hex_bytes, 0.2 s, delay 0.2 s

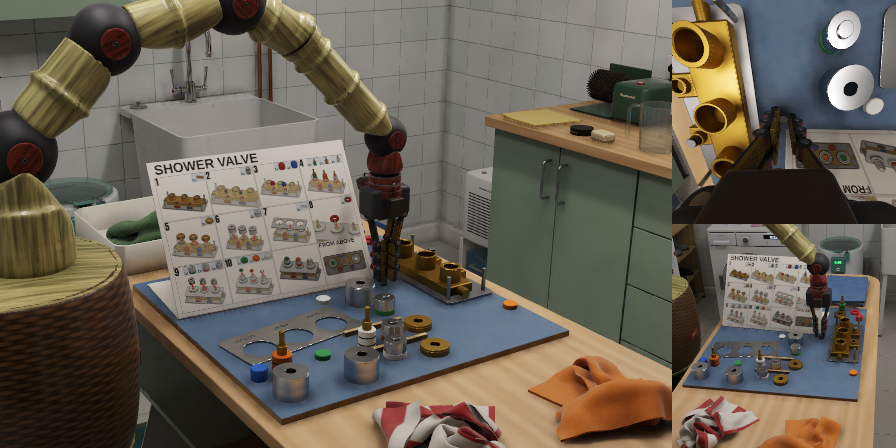R 100 712 1795, 1 100 0, -85 0 -52, 12. Base. Camera 755, 0 32 95, 100 -1 0

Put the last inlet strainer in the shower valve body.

837788632808802825FFD800800800
